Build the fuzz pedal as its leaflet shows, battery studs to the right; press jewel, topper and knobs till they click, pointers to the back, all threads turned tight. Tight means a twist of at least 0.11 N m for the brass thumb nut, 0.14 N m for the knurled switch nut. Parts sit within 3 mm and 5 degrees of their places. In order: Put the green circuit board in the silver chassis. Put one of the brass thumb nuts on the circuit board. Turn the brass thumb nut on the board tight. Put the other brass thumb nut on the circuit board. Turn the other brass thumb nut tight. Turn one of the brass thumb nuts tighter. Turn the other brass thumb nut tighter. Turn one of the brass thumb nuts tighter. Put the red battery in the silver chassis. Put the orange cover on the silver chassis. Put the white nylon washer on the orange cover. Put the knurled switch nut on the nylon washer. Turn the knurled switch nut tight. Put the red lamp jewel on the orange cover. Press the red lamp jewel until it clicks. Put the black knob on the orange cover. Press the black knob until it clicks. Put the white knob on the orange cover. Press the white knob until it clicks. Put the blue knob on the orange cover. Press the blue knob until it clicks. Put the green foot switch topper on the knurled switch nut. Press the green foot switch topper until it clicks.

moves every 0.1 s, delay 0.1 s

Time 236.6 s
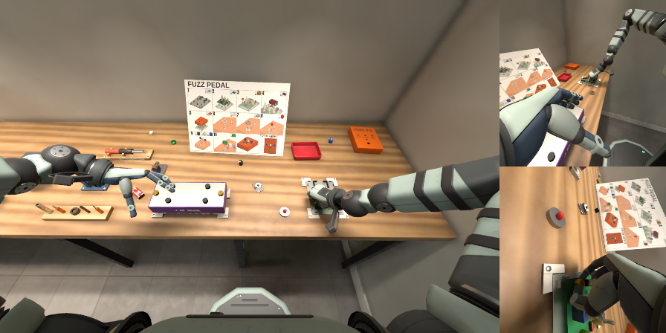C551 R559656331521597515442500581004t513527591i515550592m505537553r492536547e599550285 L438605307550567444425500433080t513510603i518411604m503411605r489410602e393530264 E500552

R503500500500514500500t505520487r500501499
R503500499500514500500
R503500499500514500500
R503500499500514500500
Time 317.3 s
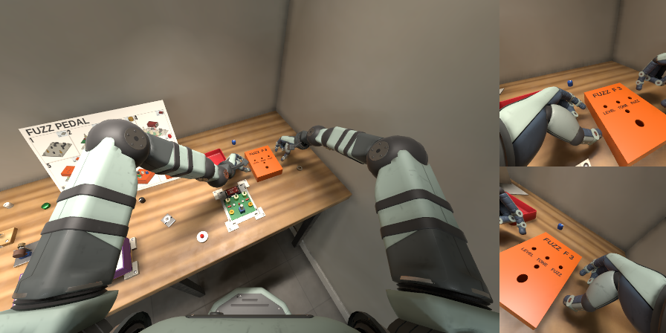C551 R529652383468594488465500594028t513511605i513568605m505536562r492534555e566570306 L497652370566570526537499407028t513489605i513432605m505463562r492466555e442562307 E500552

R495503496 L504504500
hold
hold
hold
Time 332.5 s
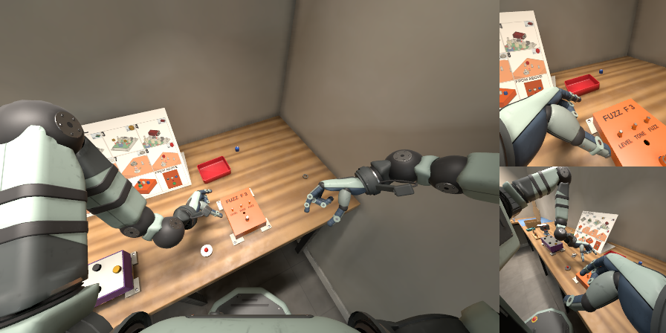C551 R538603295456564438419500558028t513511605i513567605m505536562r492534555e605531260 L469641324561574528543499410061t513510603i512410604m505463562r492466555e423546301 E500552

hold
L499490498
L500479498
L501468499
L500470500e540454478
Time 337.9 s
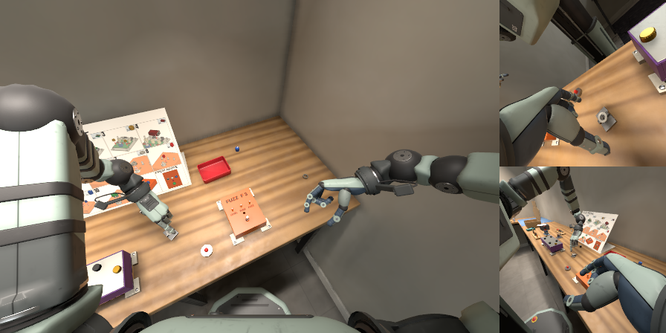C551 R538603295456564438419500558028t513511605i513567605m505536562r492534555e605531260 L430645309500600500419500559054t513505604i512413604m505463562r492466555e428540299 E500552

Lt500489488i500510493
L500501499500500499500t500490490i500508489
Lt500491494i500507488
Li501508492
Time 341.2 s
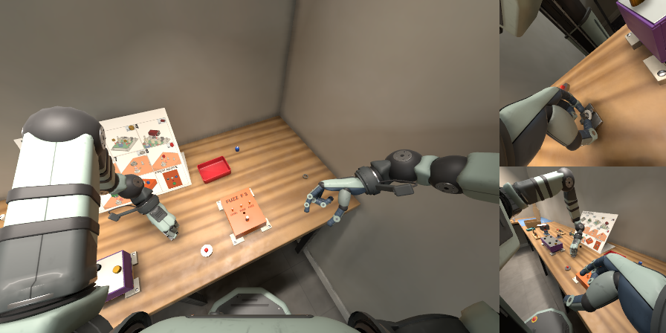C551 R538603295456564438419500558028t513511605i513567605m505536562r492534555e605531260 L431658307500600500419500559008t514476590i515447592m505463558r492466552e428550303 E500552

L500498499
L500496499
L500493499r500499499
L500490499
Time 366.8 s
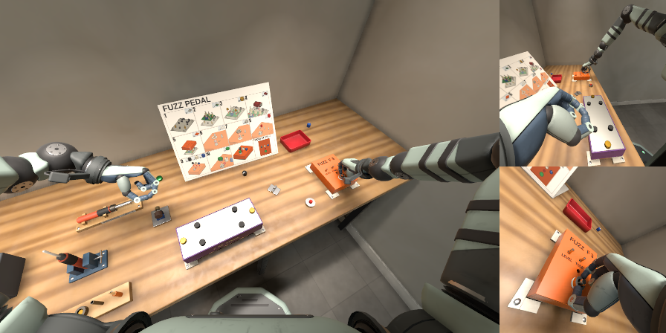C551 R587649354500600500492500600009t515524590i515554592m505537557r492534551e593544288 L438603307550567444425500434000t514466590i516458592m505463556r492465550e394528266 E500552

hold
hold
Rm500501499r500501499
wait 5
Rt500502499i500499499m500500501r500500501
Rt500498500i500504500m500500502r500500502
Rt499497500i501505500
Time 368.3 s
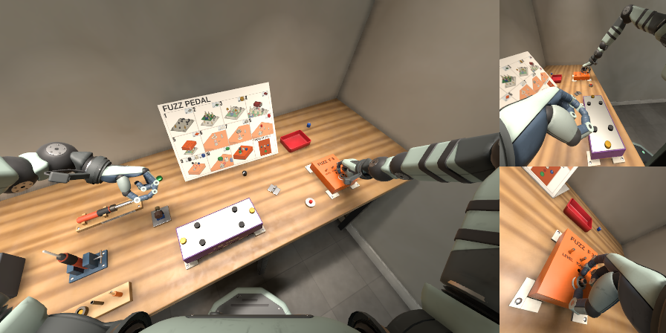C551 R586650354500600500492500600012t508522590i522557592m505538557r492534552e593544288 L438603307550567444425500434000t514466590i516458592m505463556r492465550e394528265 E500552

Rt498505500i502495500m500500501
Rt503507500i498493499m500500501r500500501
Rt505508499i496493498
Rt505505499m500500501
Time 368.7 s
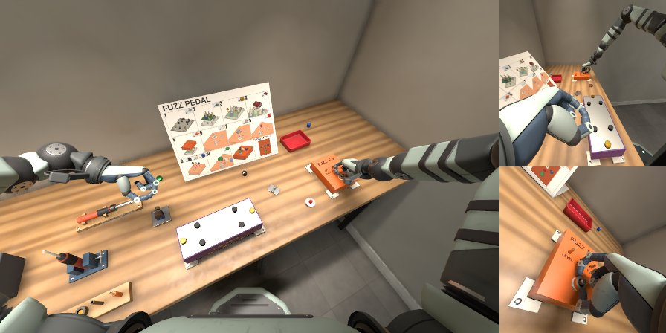C551 R587650354500600500492500600004t504528590i525550592m505538558r492535553e593544288 L438603307550567444425500434000t514466590i516458592m505463556r492465550e394528266 E500552

Ri497497498r500500501
Rt506503498i496497498
Rt507503498i496497498
Rt508503498i495497498
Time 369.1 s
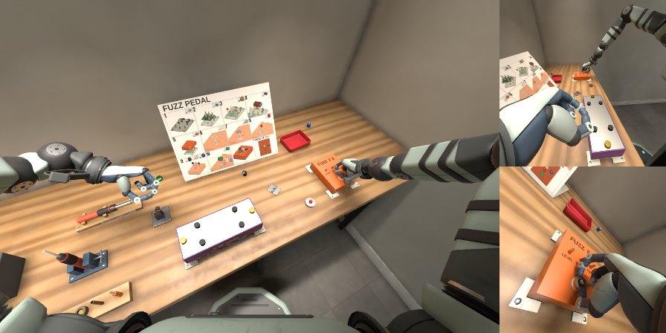C551 R587650354500600500492500600005t506527591i523551592m505538559r492535554e593544288 L438603307550567444425500434000t514466590i516458592m505463556r492465550e394528266 E500552

Rt508503498i495497498
Rt507504498i495496498
Rt506504498i496495498
Rt505505498m500500501
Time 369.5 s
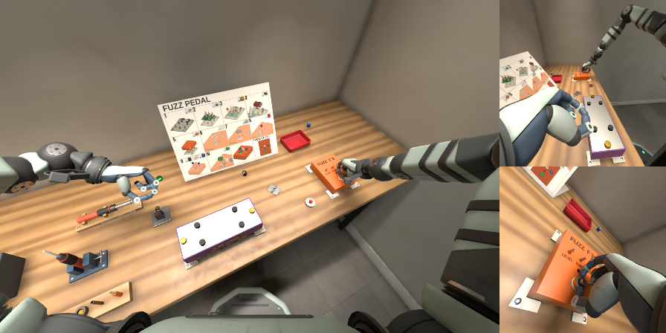C551 R587649354500600500492500600008t512525591i517554593m505538559r492535554e593544288 L438603307550567444425500434000t514466590i516458592m505463556r492465550e394528266 E500552

Rt503499499i499501499
Rt502498499i499504499
Rt501497500
Rt497498500i502503500
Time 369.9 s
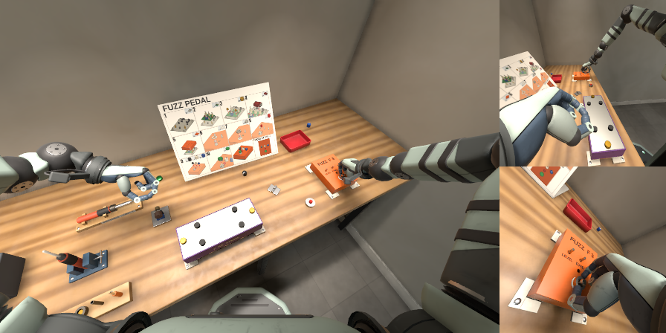C551 R586650354500600500492500600012t516523590i514557592m505538560r492535554e593544288 L438603307550567444425500434000t514466590i516458592m505463556r492465550e394528266 E500552

Rt492499500i508500500
Rt488502500i511497500
Rt489503500i510496500
Rt494504500i504495500
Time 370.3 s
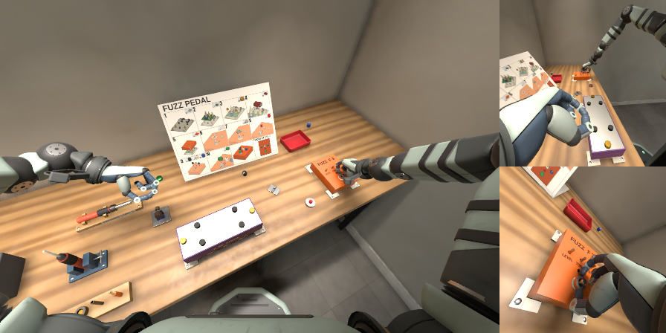C551 R586650354500600500492500600012t506523590i524556592m505538560r492535554e593544288 L438603307550567444425500434000t514466590i516458592m505463556r492465550e394528265 E500552

Rt501506499i499494499
Rt505507499i496492498
Rt506506499i496494498
Rt505504499
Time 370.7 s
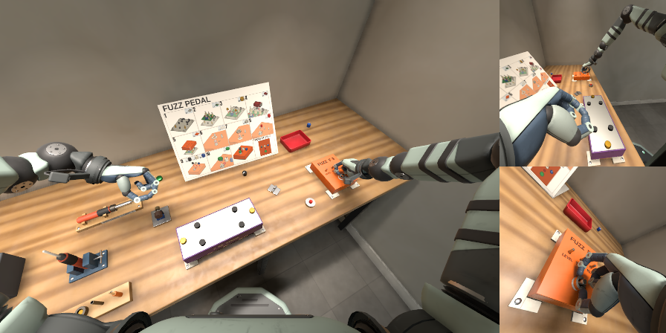C551 R587650354500600500492500600004t504527590i524550591m505538560r492535554e593544288 L438603307550567444425500434000t514466590i516458592m505463556r492465550e394528266 E500552

Ri496497499
Rt506503498i496497498
Rt507503498i495497498
Rt508503498
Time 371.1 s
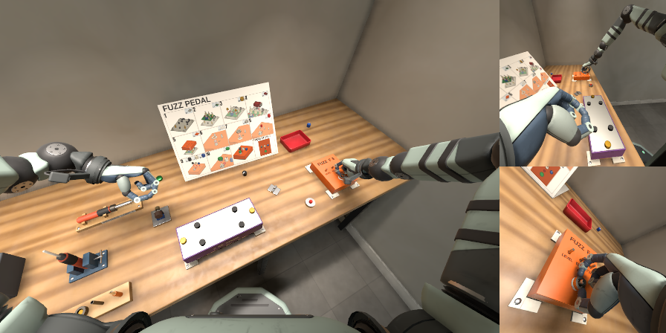C551 R587649354500600500492500600006t506526590i522552592m505538560r492535554e593544288 L438603307550567444425500434000t514466590i516458592m505463556r492465550e394528266 E500552

Rt507504498i495496498
Rt507504498
Ri497495498
Rt503499499i498500499
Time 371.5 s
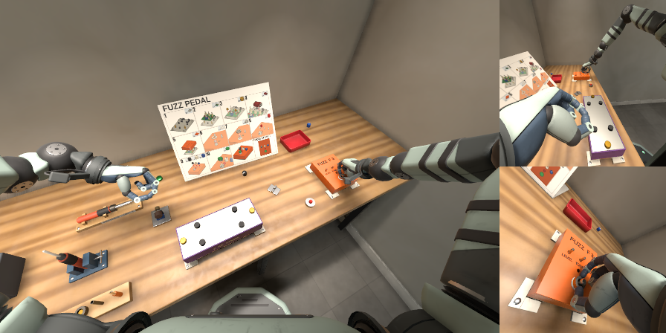C551 R587649354500600500492500600008t513525591i516554593m505538560r492535554e593544288 L438603307550567444425500434000t514466590i516458592m505463556r492465550e394528266 E500552

Rt503498499i499503499
Rt502497500i499505500
Rt500497500i501504500
Rt494499500i505501500
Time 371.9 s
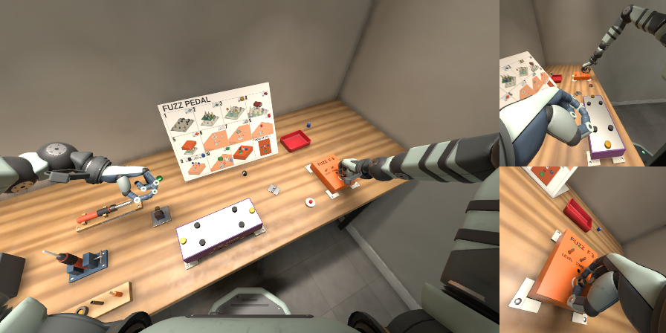C551 R586650354500600500492500600013t516522590i514558592m505538560r492535554e593544288 L438603307550567444425500434000t514466590i516458592m505463556r492465550e394528265 E500552

Rt489501500i510498500
Rt488503500i511496500
Rt492504500i506495500
Rt498505500i501494499
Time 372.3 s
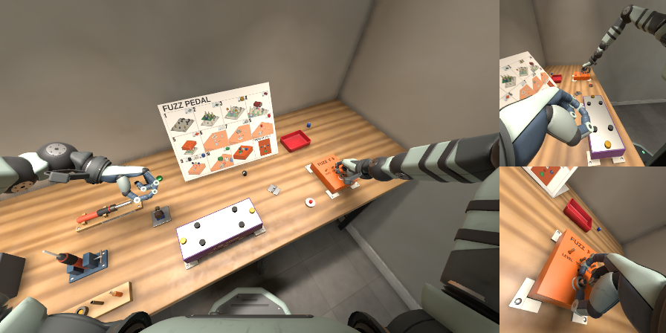C551 R586650354500600500492500600010t503524590i526555592m505538560r492535554e593544288 L438603307550567444425500434000t514466590i516458592m505463556r492465550e394528265 E500552

Rt503507499i497493498
Rt505507499i496493498
Rt505504499
Rt506504499i497496499
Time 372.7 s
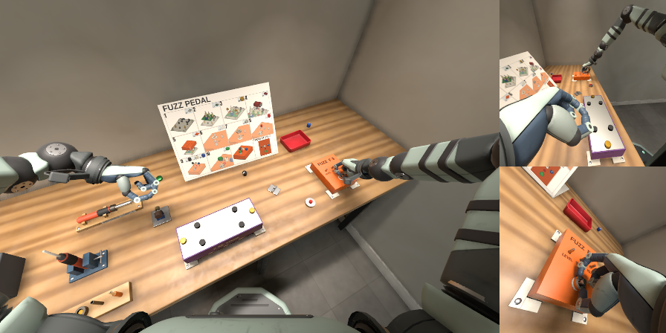C551 R586650354500600500492500600003t504528590i524550592m505538560r492535554e593544288 L438603307550567444425500434000t514466590i516458592m505463556r492465550e394528266 E500552

Rt506503498i496497498
Rt506503498i495497498
Rt507503498i495497498
Rt507504498i495496498
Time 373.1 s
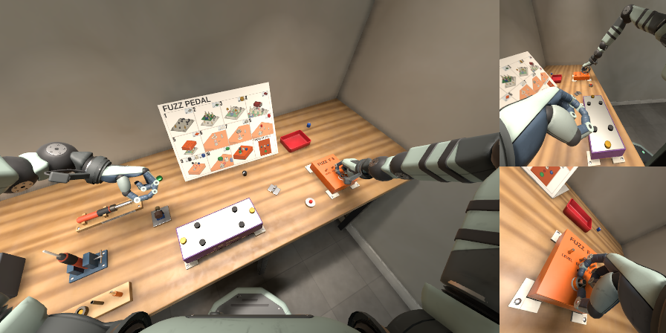C551 R586649354500600500492500600007t508526590i520553593m505538560r492535554e593544288 L438603307550567444425500434000t514466590i516458592m505463556r492465550e394528266 E500552

Rt508504498i496495498
hold
Rt505505497i498494497
Rt502499499i498501499
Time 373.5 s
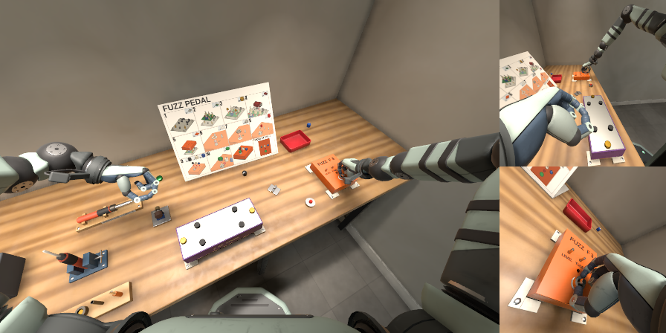C551 R587649354500600500492500600008t514525591i516554593m505538560r492535554e593544288 L438603307550567444425500434000t514466590i516458592m505463556r492465550e394528266 E500552

Rt502497499i499504499
Rt501497500
Rt496498501i503503500
Rt491500500i509500500
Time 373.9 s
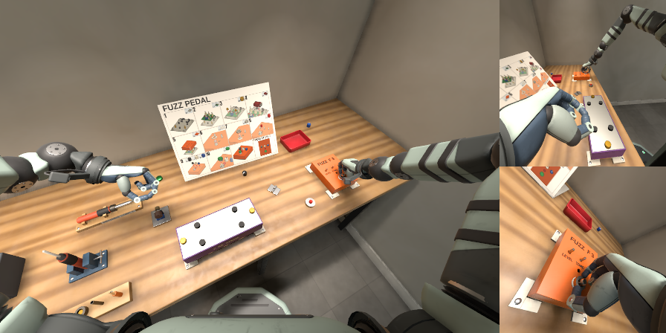C551 R586650354500600500492500600013t516522590i514557592m505538560r492535554e593544288 L438603307550567444425500434000t514466590i516458592m505463556r492465550e394528265 E500552

Rt488502500i512497500
Rt490503500i508495500
Rt496504500i503494500
Rt501506500i498493499
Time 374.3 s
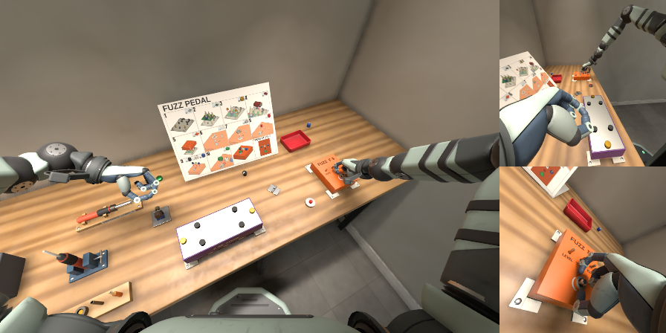C551 R586650354500600500492500600008t503525590i526553592m505538560r492535554e593544288 L438603307550567444425500434000t514466590i516458592m505463556r492465550e394528265 E500552

Rt505508499i496493498
Rt505505499i496495498
Rt505504499
Rt505503498i496497498
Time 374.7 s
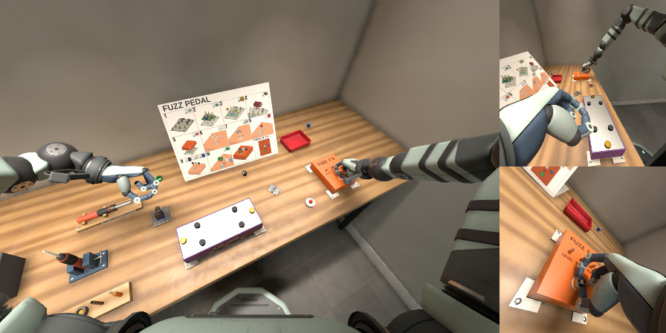C551 R586650354500600500492500600004t505528591i524550592m505538560r492535554e593544288 L438603307550567444425500434000t514466590i516458592m505463556r492465550e394528266 E500552

Rt506503498i496497498
R500500499t507503498i495497498
Rt507504498i495497498
Rt507504498i495496498
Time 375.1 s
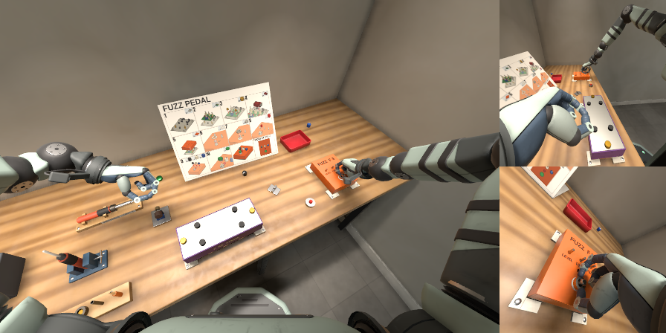C551 R586649354500600500492500600007t509526591i520553592m505538560r492535554e593544288 L438603307550567444425500434000t514466590i516458592m505463556r492465550e394528266 E500552

Rt507504498
hold
Rt503499499i499500499
Rt502498499i499503499
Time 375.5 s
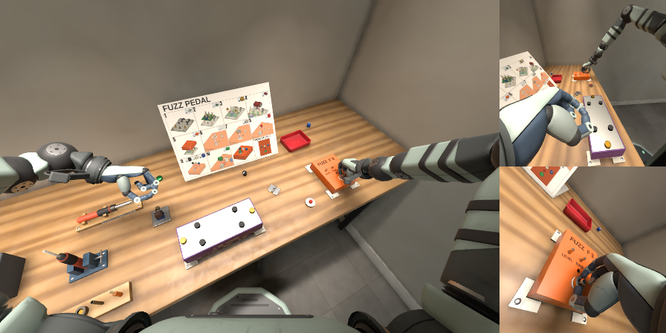C551 R587650354500600500492500600009t514525591i515554593m505538560r492535554e592544288 L438603307550567444425500434000t514466590i516458592m505463556r492465550e394528266 E500552

Rt502497500i499504500
Rt498498500i501503500
Rt493499500i507501500
Rt489501500i511498500
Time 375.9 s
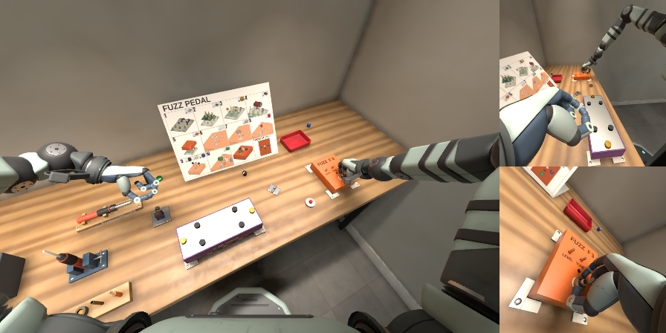C551 R586650354500600500492500600013t515522590i515558592m505538560r492535554e593544288 L438603307550567444425500434000t514466590i516458592m505463556r492465550e394528265 E500552

Rt488503500i510496500
Rt493504500i505495499
Rt499506500i500494499
Rt504507499i496493498
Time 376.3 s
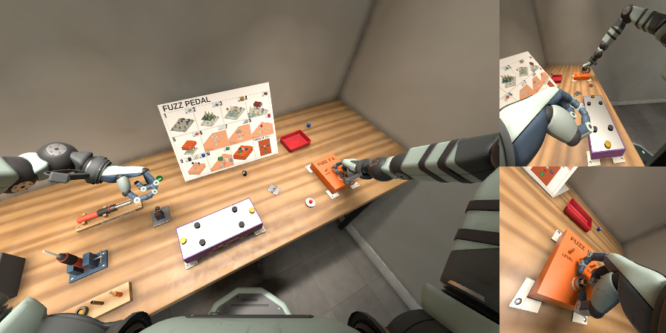C551 R586650354500600500492500600008t502525590i526553592m505538560r492535554e593544288 L438603307550567444425500434000t514466590i516458592m505463556r492465550e394528265 E500552

Rt505507498i496493498
Rt505504499i497496499
Rt506503499
Rt506503498i496497498
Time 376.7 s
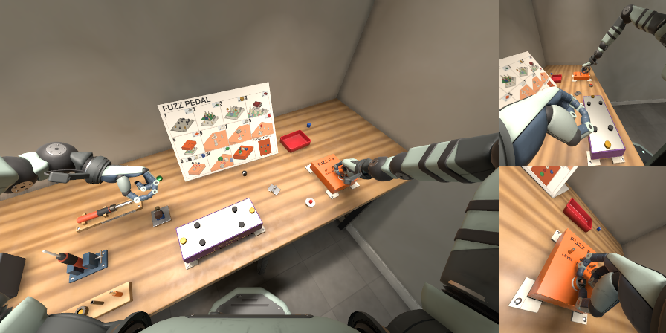C551 R586650354500600500492500600004t504527590i524550592m505538560r492535554e593544288 L438603307550567444425500434000t514466590i516458592m505463556r492465550e394528266 E500552

Rt507503498i495497498
Rt508503498i495497498
Rt508504498i495497498
Rt507504498i496496498
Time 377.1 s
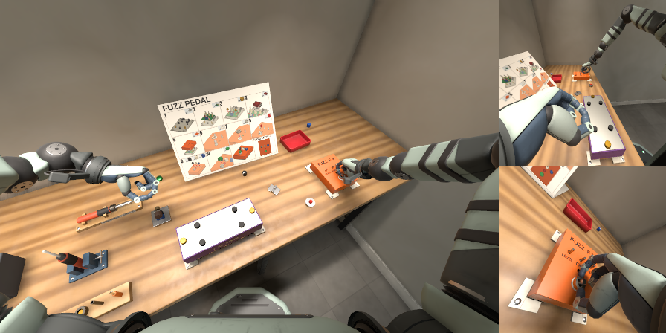C551 R587650354500600500492500600007t510526591i519553592m505538560r492535554e593544288 L438603307550567444425500434000t514466590i516458592m505463556r492465550e394528266 E500552

Rt506504498
hold
Rt503499500i499502500
Rt503497500i499505500
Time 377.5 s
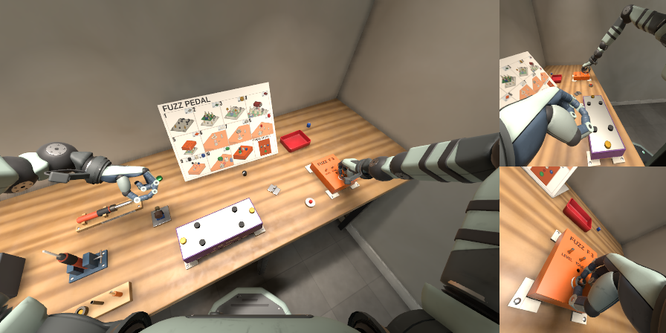C551 R587650354500600500492500600009t514524591i515554592m505538560r492535554e592544288 L438603307550567444425500434000t514466590i516458592m505463556r492465550e394528266 E500552

Rt501497500
Rt495498500i504502500
Rt490500500i509499500
Rt487502500i511496500
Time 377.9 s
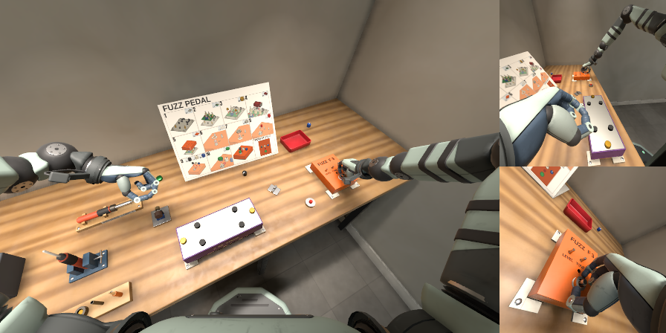C551 R586650354500600500492500600014t513522591i517558592m505538560r492535554e593544288 L438603307550567444425500434000t514466590i516458592m505463556r492465550e394528265 E500552

Rt491504499i508495499
Rt497505499i502494499
Rt503507499i498493499
Rt505507499i496493498
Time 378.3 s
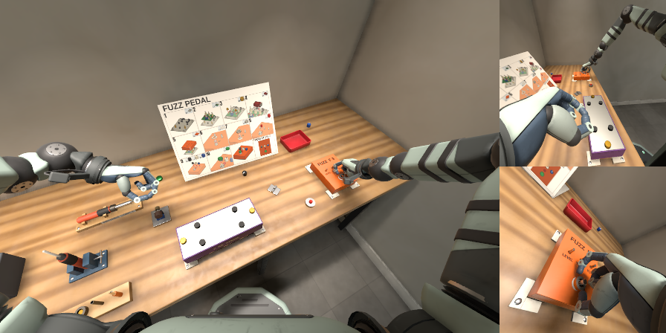C551 R586650354500600500492500600006t503526590i526552592m505538560r492535554e593544288 L438603307550567444425500434000t514466590i516458592m505463556r492465550e394528266 E500552

Rt505505499i496495498
Rt505504499
Rt506503499i496497498
Rt506503498i495497498
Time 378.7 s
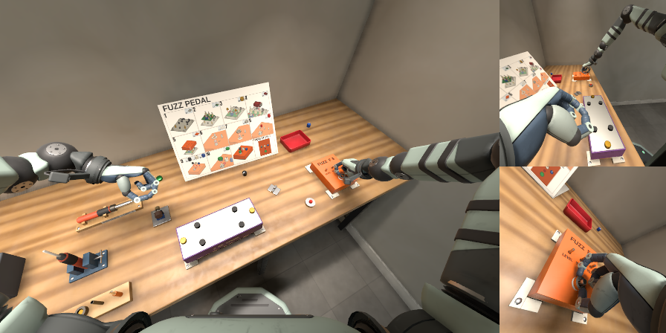C551 R586650354500600500492500600004t505527590i524551592m505538560r492535554e593544288 L438603307550567444425500434000t514466590i516458592m505463556r492465550e394528266 E500552

Rt507503498i495497498
Rt507504498i495497498
Rt507504498i495495497
Rt506504498
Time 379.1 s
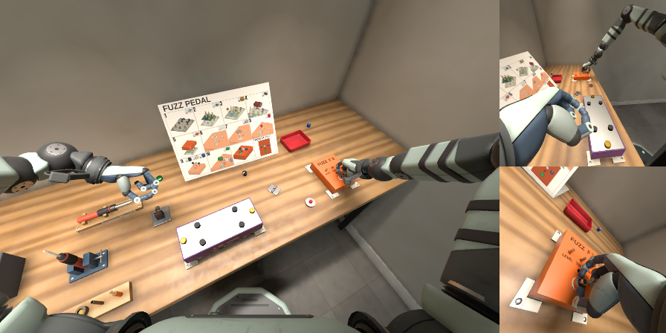C551 R586649354500600500492500600008t511525591i518554593m505538560r492535554e593544288 L438603307550567444425500434000t514466590i516458592m505463556r492465550e394529266 E500552

Rt505505498
Rt502499500i499501500
Rt502498500i500504500
Rt501497500
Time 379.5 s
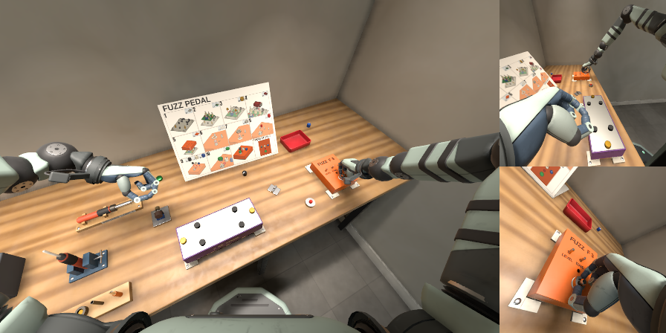C551 R587650354500600500492500600009t515524590i514555592m505538560r492535554e593544288 L438603307550567444425500434000t514466590i516458592m505463556r492465550e394528266 E500552

Rt497498500i502503500
Rt492499500i507500500
Rt488501500i511497500
Rt489503500i510496500
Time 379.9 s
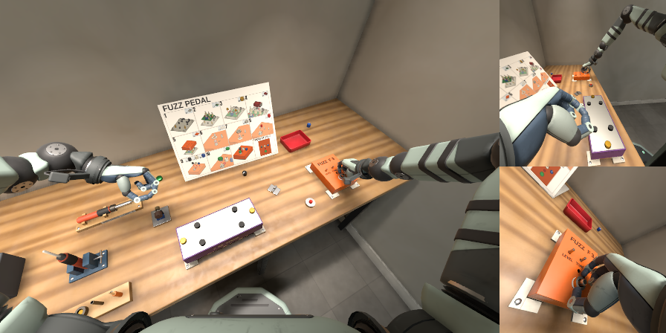C551 R586650354500600500492500600013t510522590i519558593m505538560r492535554e593544288 L438603307550567444425500434000t514466590i516458592m505463556r492465550e394528265 E500552

Rt494504500i504495499
Rt501506499i499494498
Rt505508499i496492498
Rt506506499i496494498
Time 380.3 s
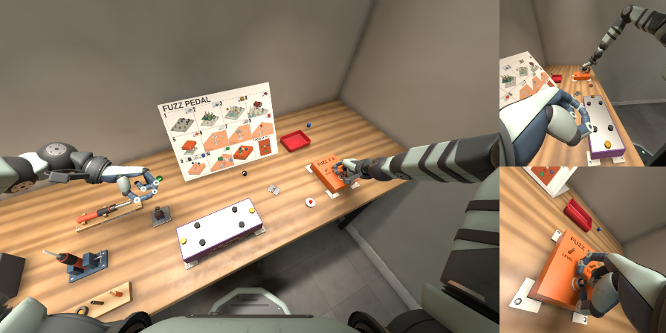C551 R586650354500600500492500600005t504527590i525551591m505538560r492535554e593544288 L438603307550567444425500434000t514466590i516458592m505463556r492465550e394528266 E500552

hold
Rt505503498i496497498
Rt506503498i496497498
Rt507503498i495497498
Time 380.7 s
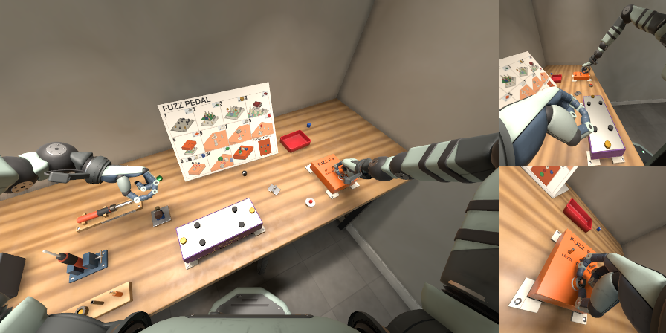C551 R586650354500600500492500600005t506527591i523551592m505538560r492535554e593544288 L438603307550567444425500434000t514466590i516458592m505463556r492465550e394528266 E500552

Rt507504498i495497498
Rt507504498i495496498
Rt507504498
hold
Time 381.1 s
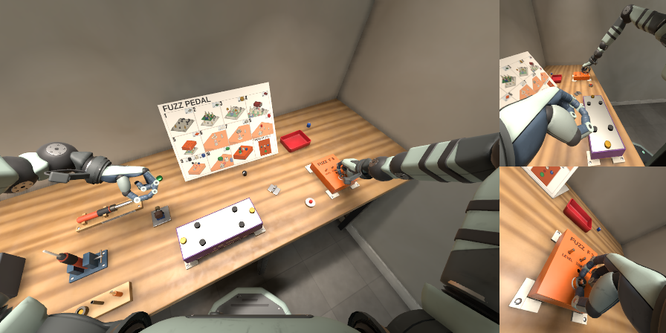C551 R586649354500600500492500600008t512525591i517554593m505538560r492535554e593544288 L438603307550567444425500434000t514466590i516458592m505463556r492465550e394529266 E500552

Rt503499499i498500499
Rt502498499i498502499
Rt502497500i499505500
Rt499497500i501504500
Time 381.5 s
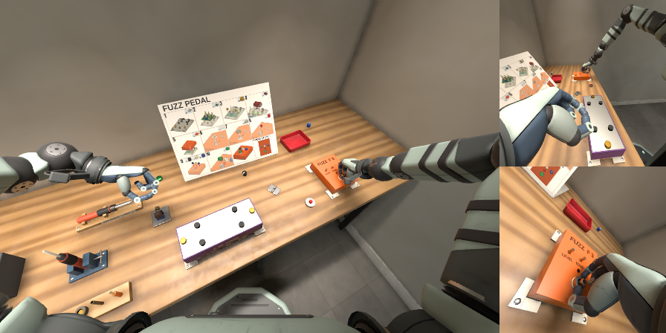C551 R586650354500600500492500600011t515523590i514556592m505538560r492535554e593544288 L438603307550567444425500434000t514466590i516458592m505463556r492465550e394528266 E500552

Rt494499500i505502500
Rt489501500i510498500
Rt488503500i511496500
Rt492504500i506495499
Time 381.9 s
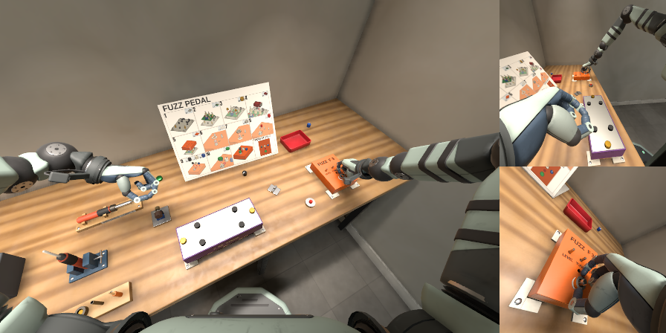C551 R586650354500600500492500600013t508522590i522557592m505538560r492535554e593544288 L438603307550567444425500434000t514466590i516458592m505463556r492465550e394528266 E500552

Rt498505500i501494499
Rt504507499i497492498
Rt505507499i496493499
Rt505504499
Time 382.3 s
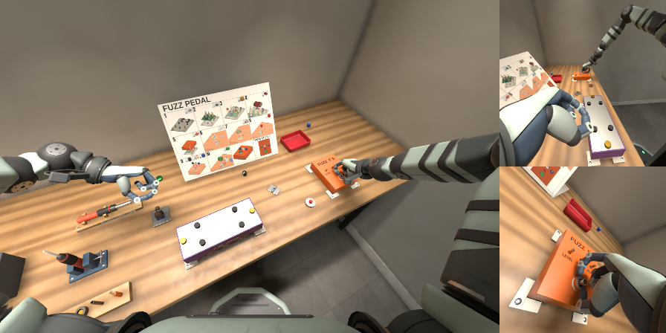C551 R587650354500600500492500600004t504528590i524550591m505538560r492535554e593544288 L438603307550567444425500434000t514466590i516458592m505463556r492465550e394528266 E500552

Rt505504499
Rt506503498i496497498
Rt507503498i495497498
Rt508503498i495497498
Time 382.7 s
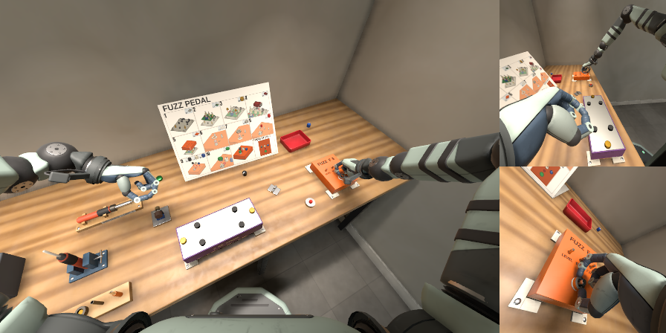C551 R586649354500600500492500600005t506526591i522551592m505538560r492535554e593544288 L438603307550567444425500434000t514466590i516458592m505463556r492465550e394528266 E500552

Rt508504498i495497498
Rt508504497i496496497
hold
Rt505505498i499495498
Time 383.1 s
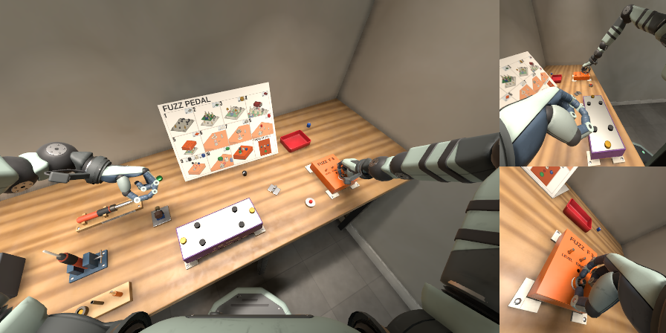C551 R587649354500600500492500600008t513525591i516554592m505538560r492535554e593544288 L438603307550567444425500434000t514466590i516458592m505463556r492465550e394529266 E500552

Rt503499500i499501500
Rt502497500i498504500
Ri499504500
R500500499t496498500i503503500
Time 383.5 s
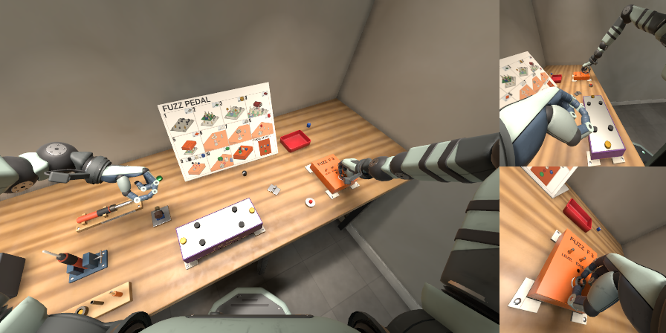C551 R586650354500600500492500600011t516523590i514557592m505538560r492535554e593544288 L438603307550567444425500434000t514466590i516458592m505463556r492465550e394528266 E500552

Rt491500500i509500500
Rt488502500i512497500
Rt490503500i508495500
Rt496504499i503494499
